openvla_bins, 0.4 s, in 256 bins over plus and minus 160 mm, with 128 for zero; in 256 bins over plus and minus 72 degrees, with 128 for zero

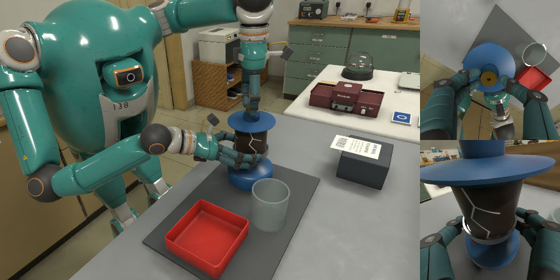R 95 24 709, 93 11 35, 25 51 -82, 82, tips 0 -52 146, 12 50 146, -12 45 146. L 98 -82 645, 5 85 52, -2 52 -85, 32, tips 0 25 146, 12 -24 147, -12 -24 147. Base. Camera 500, -5 -85 -53

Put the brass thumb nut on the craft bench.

128 128 128 128 128 128 137 128 128 128 128 128 128 128 128 128 127 128 128 131 187 164 67 128 128 128 128 128 128 128 128 128 128 128 128
